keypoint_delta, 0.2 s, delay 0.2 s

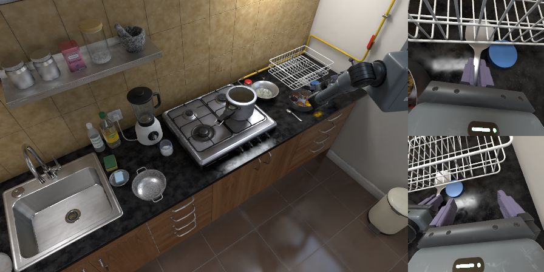R 1007 1224 1662, -38 68 62, 85 0 52, 94. L 838 1316 1633, -28 69 67, 92 0 38, 13. Base. Camera 2197, -1 76 65, 100 1 0

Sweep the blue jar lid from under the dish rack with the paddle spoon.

R500500500 L499499492521501500544501518
